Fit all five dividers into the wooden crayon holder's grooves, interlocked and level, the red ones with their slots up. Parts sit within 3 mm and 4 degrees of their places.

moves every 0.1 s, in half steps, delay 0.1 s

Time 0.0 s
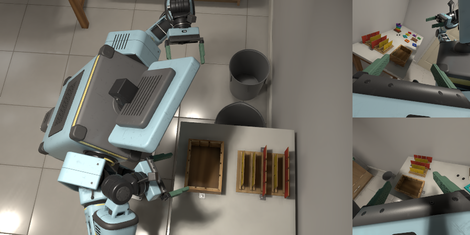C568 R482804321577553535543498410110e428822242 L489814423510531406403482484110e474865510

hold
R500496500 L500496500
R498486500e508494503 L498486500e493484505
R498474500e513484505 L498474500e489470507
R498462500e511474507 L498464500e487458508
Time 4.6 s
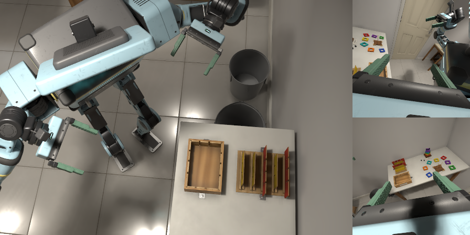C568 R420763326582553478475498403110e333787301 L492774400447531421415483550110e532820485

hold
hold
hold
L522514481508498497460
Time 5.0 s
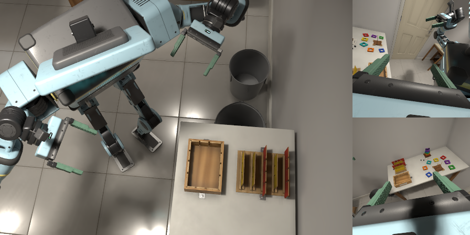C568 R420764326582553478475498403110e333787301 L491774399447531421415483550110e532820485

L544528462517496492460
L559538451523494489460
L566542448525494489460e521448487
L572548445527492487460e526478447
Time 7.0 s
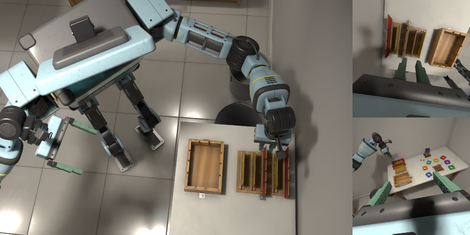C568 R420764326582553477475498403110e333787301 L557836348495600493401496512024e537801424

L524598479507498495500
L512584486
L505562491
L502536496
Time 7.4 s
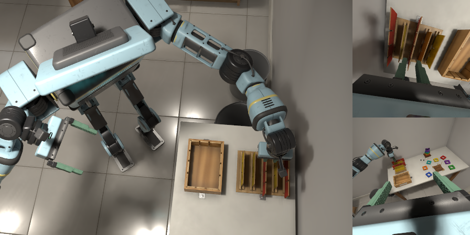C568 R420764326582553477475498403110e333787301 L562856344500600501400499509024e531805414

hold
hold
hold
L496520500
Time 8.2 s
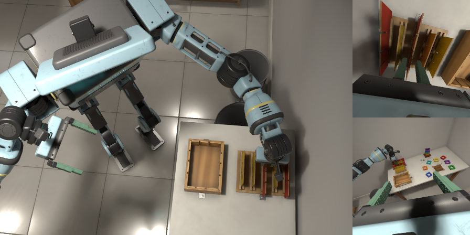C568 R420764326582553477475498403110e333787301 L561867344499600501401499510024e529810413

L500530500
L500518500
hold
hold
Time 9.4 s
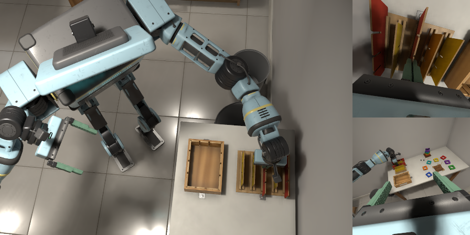C568 R420764326582553478475498403110e333787301 L561874344499600500400499510002e528813413

L496406500
L488404501500504502500
L452428500500518500500
L413464498502530500500
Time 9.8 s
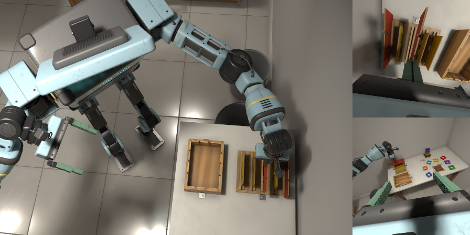C568 R420763326582553478475498403110e333787301 L559855344499600500401499512002e532806415

L391488499502536500500
L387498500500538502500
L387504500500538502500
L387502498500538500500
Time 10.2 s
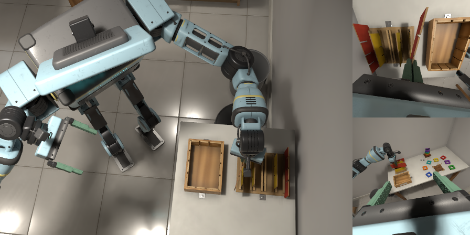C568 R420764326582553478475498403110e333787301 L536852344500600500408500539002e534809420

L385502498502540500500
L385502498502540502500e489500479
L389502497500538502500e489496477
L399500498500534500500
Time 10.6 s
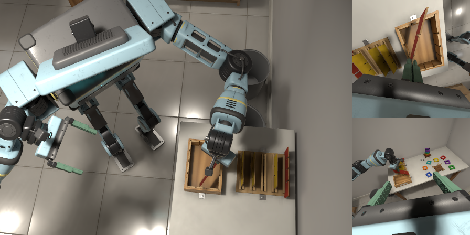C568 R420764326582553478475498403110e333787301 L512852343500600501423500564002e532811417

L419500500500528500500
L445500499500526502500e492490483
L474502499500552502500e503474494
L492500499500586500500
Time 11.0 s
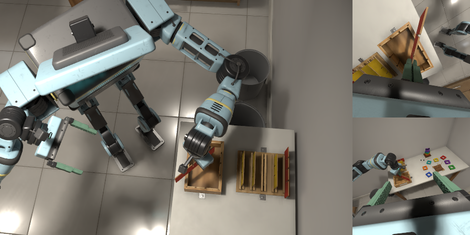C568 R420763326582553478475498403110e333787301 L497852343500600500441500580002e529810413

L500500500500602500500
L502500500500604500500
L502500500500604500500
L502500500500604500500
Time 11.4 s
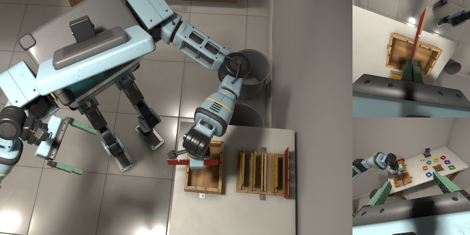C568 R420764326582553477475498403110e333787301 L496852343500600500512500599002e530806412

L500500500500604500500
L500500500500606500500
L500500500498606500500
L500500500498606498500
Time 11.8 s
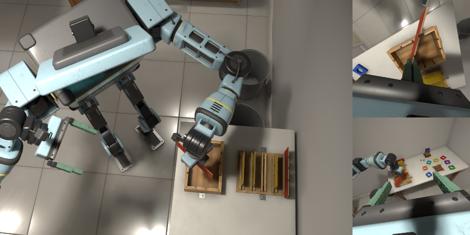C568 R420764326582553478475498403110e333787301 L496852343500600500572500570002e530804412

L500498502500604498500
L500500500500598500500
L500512500498562500500
L500520500494522501500
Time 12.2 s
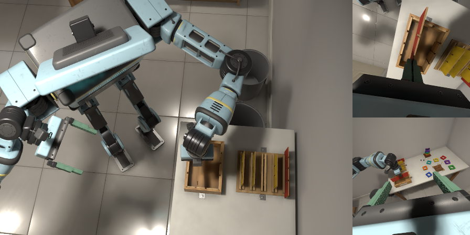C568 R420764326582553478475498403110e333787301 L496852343500600500600500494002e531802413

L500522500494504501500
L500518500494500503500
hold
L500502500498500500500
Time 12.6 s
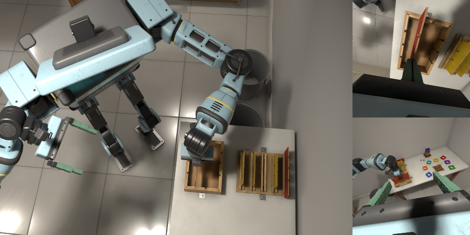C568 R420764326582553478475498403110e333787301 L496857343498600496600501490002e532805415

hold
hold
L502512498502500498500
L503522496504500498500
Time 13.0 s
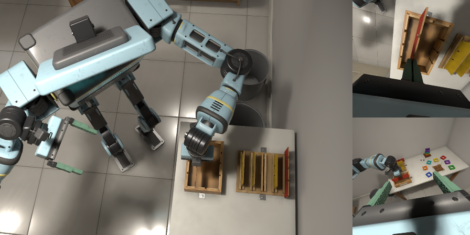C568 R420764326582553478475498403110e333787301 L496857343499600495599501490002e532805415

L502524498
L500518500
L500510504
L500504504
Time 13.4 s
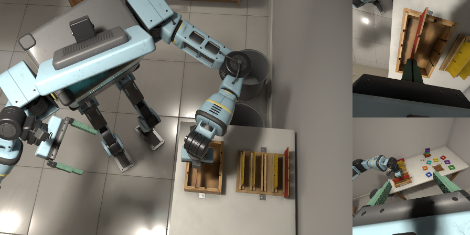C568 R420764326582553478475498403110e333787301 L497861343500600497599500490002e531807414

L500506502502500500500
L500510500504500500500
L500516500506500499500
L500520498506500499500
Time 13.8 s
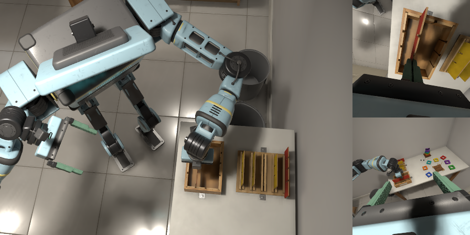C568 R420764326582553478475498403110e333787301 L497863343500600498600500490002e531807414

L500530498
L500536498504500500500
L500538500
L502534500
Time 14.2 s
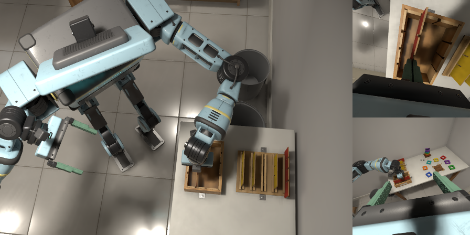C568 R420764326582553477475498403110e333787301 L497869342500600502600500490002e529810412

L500526500
L500516500
L500508500
hold
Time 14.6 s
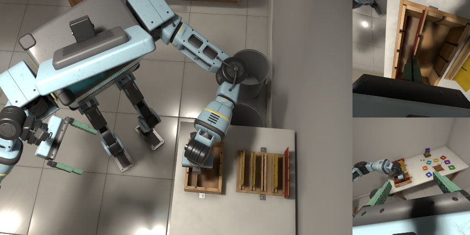C568 R420763326582553477475498403110e333787301 L497874342500600502599500490002e528812412

hold
L500504500500500500522
hold
hold
hold
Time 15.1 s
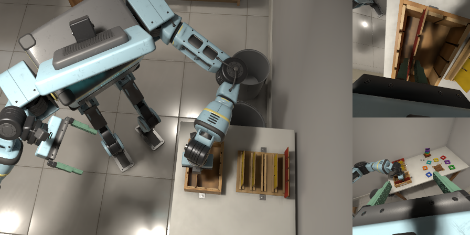C568 R420764326582553478475498403110e333787301 L497875342500600502599500490023e528813412

hold
hold
L500490500
L500472500
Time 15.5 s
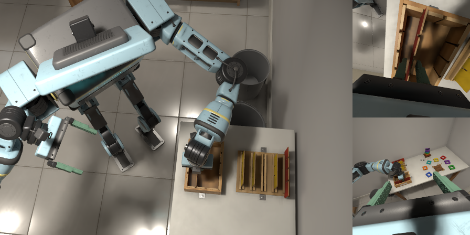C568 R420764326582553477475498403110e333787301 L497874342500600502599500490024e528813412

L502456500498500500500
L500444500
L500448502498500500500
L500462500
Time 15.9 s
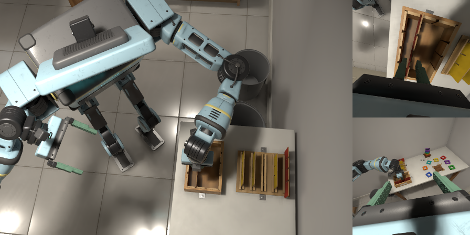C568 R420763326582553478475498403110e333787301 L497864342500600500599500490024e529809412

L500480500500476500500
L500490498500432502500
L500498500500402502500
L500500500500392500500
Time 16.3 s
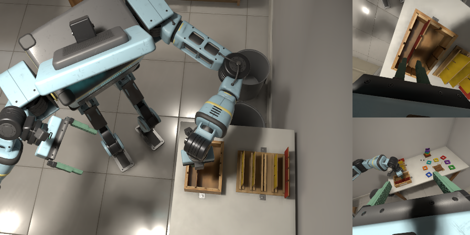C568 R420764326582553478475498403110e333787301 L497860342500600500597500523024e530807413

L500500500500390500500
L500502500500390500500
L500502500500390500500
L500500500500390502500
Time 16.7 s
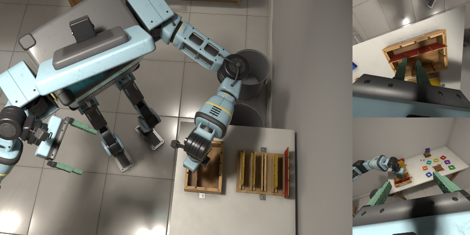C568 R420764326582553478475498403110e333787301 L497860342501600500550500586024e529809413

L500500500500390502500
L500500500500392500500
L500500500500390500500
L500500500500390500500
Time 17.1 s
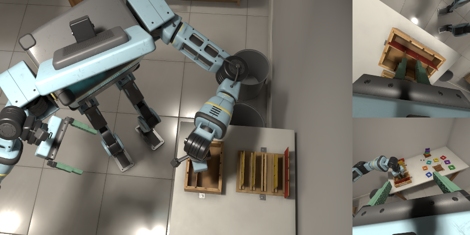C568 R420764326582553477475498403110e333787301 L497860343500600500481500598024e529812413

L514500498498412504500
L540500497493450509500
L568500496487474512500
L588500493482480514500
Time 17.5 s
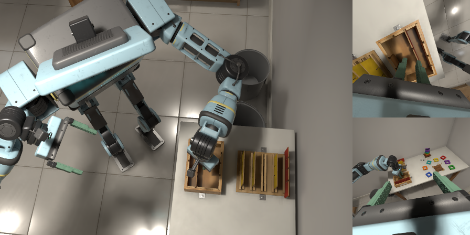C568 R420764326582553478475498403110e333787301 L501860342497600498427500569024e529815416

L596500492478478517500
L602500492478476517500
L600498492478478515500
L602498492475478513500
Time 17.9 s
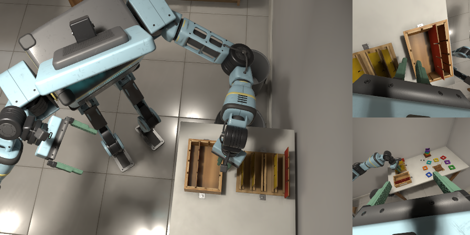C568 R420764326582553478475498403110e333787301 L521861341487598482417499555024e534816427

L600500492475476511500
L600500492475476511500
L602498492475478511500
L602500492475478509500
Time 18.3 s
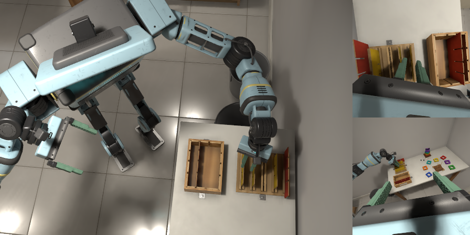C568 R420764326582553478475498403110e333787301 L542860339483591462408499540024e537817435

L602500492473476507500
L600500492472476505500
L598500494474476505500
L596500492474478503500
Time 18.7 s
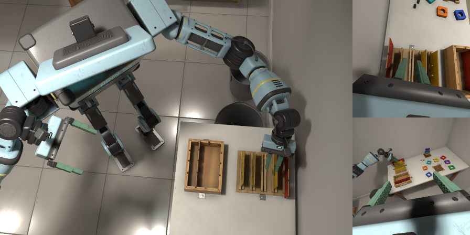C568 R420764326582553477475498403110e333787301 L567861337486579440402499522024e536819437

L578508493478482503500
L550518494486488502500
L526516497494494499500
L508508499
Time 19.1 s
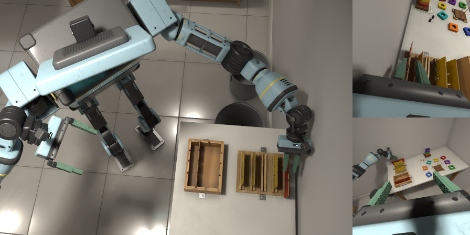C568 R420764326582553477475498403110e333787301 L581863335491570429401499511024e535820433

hold
hold
hold
L498524496500500502500
L497544494
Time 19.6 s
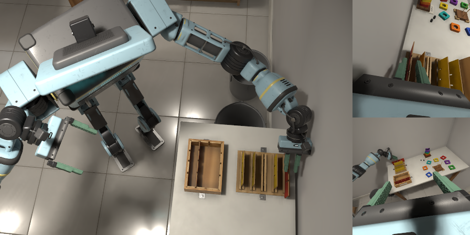C568 R420764326582553478475498403110e333787301 L582864335492570429401500510024e535820432

L498550496
L500538500
L500522500
hold
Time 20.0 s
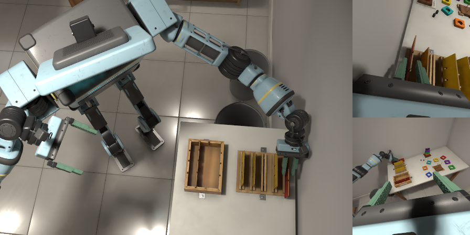C568 R420764326582553478475498403110e333787301 L581873335491570429401498510024e532822428

hold
L500500500500500500476
hold
hold
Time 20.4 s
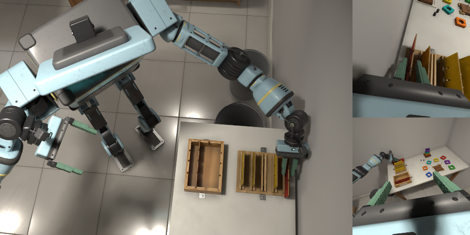C568 R420764326582553477475498403110e333787301 L581874335492570429401499510020e532823428

hold
hold
hold
L500472500
L498442500
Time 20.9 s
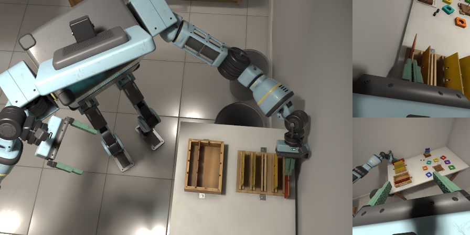C568 R420764326582553478475498403110e333787301 L581874335492570429401499510002e532823428

L498416500
L492410501
L466426502
L434454504
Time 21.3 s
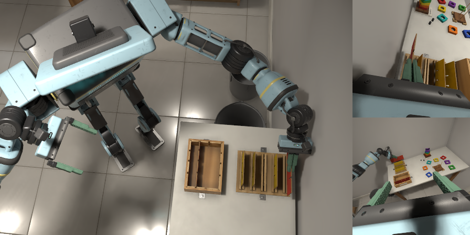C568 R420763326582553478475498403110e333787301 L581858335492570429401499510002e536818433

L410480507
L400492508502502502500
L394500509
L394500507
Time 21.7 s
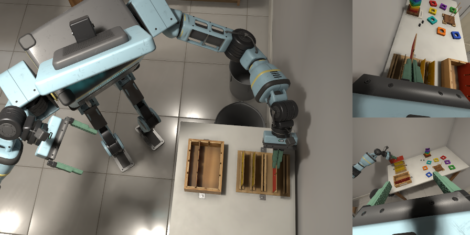C568 R420764326582553478475498403110e333787301 L564851336492571430400499510002e538819446

L394502509502500500500
L396502508
L396500508502502500500
L396500508504502502500
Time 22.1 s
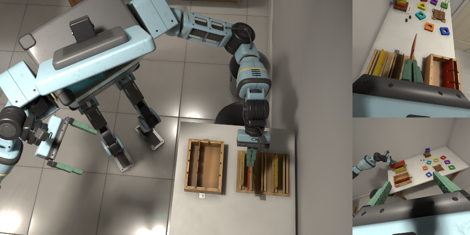C568 R420764326582553478475498403110e333787301 L542851338493571430400500509002e538821453

L396500508
L396502508502500500500
L400504508502502500500
L410506507502502500500
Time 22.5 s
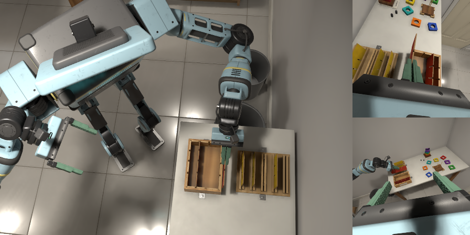C568 R420764326582553478475498403110e333787301 L519851341493573432400500510002e537824453

L440518505502500500500
L474528501
L494522501
hold
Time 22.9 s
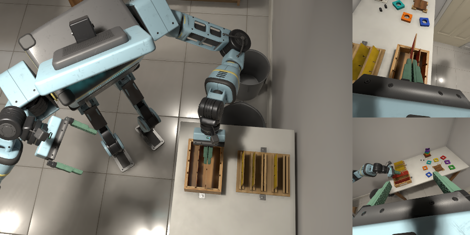C568 R420764326582553478475498403110e333787301 L506854342494574433400500510002e534828451

hold
hold
L504510502
L506520501498500500500
L504524502
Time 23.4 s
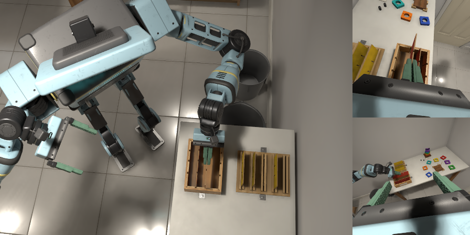C568 R420764326582553478475498403110e333787301 L506856342493574433400500510002e534829451

L502518500
L500512498
L499504494
L500504496498500500500
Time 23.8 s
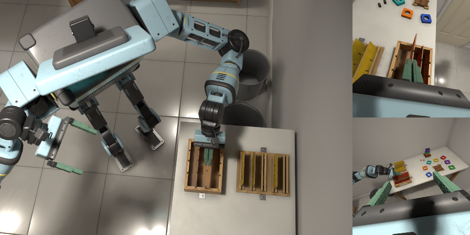C568 R420764326582553478475498403110e333787301 L507861342493573432400500510002e533831453

L500508500
L500514500494500501500
L500520502494500501500
L500528502496500500500
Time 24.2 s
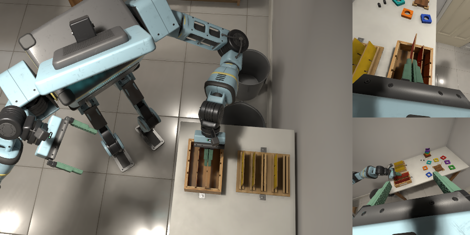C568 R420763326582553477475498403110e333787301 L507862342493572431400500510002e533832454

L500534502496500500500e495508511
L500538502
L500534502
L500526500
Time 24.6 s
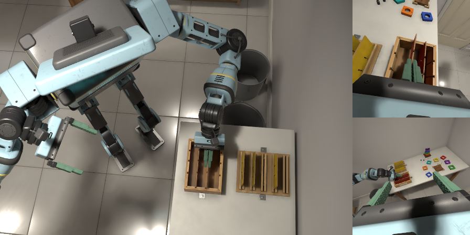C568 R420764326582553477475498403110e333787301 L507869342493569428400500510002e531834456

L500516500
L500508500
hold
hold
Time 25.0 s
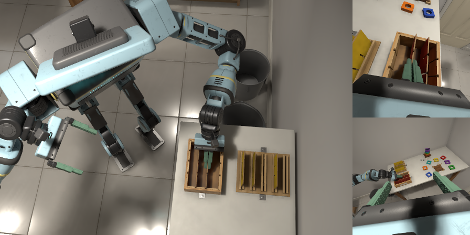C568 R420764326582553477475498403110e333787301 L507873342493569428400500510002e530835456

L500500500500500500522
hold
hold
hold
